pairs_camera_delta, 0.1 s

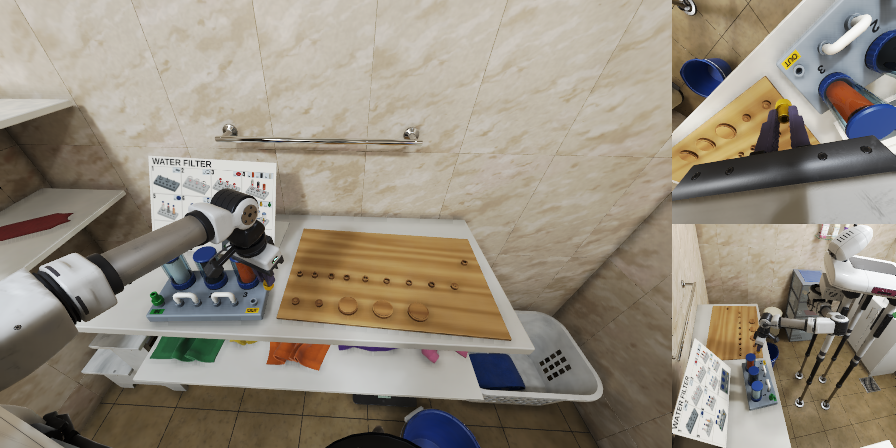R -168 131 620, 6 70 71, -88 -30 37, 15. Base. Head 20 39. Camera 1432, 0 -78 -63

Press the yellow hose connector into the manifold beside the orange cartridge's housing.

position x=-34 y=+6 z=-7 rotation rx=-0.2 ry=-2.5 rz=-1.6 grip=-6 | base forward=+0 left=+0 turn_left=+0.0
